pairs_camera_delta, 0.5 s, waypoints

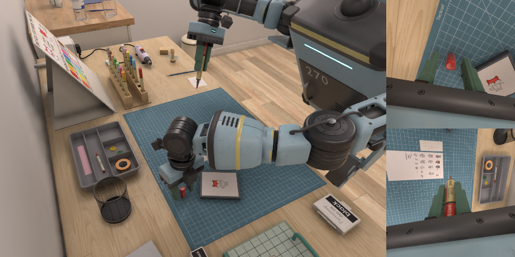R 23 -188 814, -17 94 30, -70 10 -71, 15. L -29 176 753, -1 76 65, 79 -40 48, 40. Base. Camera 652, 1 -76 -65

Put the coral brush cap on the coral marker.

R: position x=+0 y=+0 z=+0 grip=-15 | L: position x=+0 y=+0 z=-1 rotation rx=+0.0 ry=-0.2 rz=-0.1 grip=-40 | base forward=+0 left=+0 turn_left=+0.0
